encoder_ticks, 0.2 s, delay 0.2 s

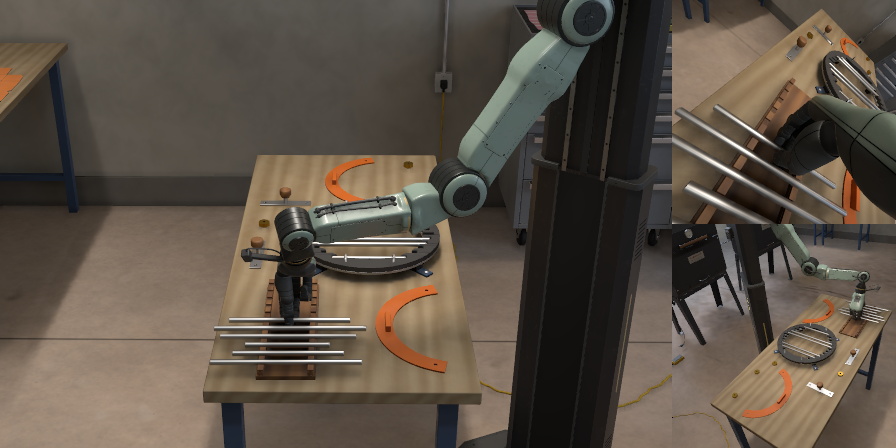R joints 38 27 61 -24 -94 104, 471 -406 33, 17 12 -98, -78 -59 -21, 6, tips 19 44 148, 31 69 150, 8 69 149, -13 49 75. Torso joints 803. Base. Camera 1795 725 1140, -71 -54 -45, -60 80 0
2485,2354,2744,1773,976,3233,6,19,44,148,31,69,150,8,69,149,-13,49,75,803,0,0,2048

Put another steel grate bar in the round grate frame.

2486,2352,2757,1772,967,3228,0,22,69,138,29,56,145,7,57,144,-13,50,70,803,0,0,2048
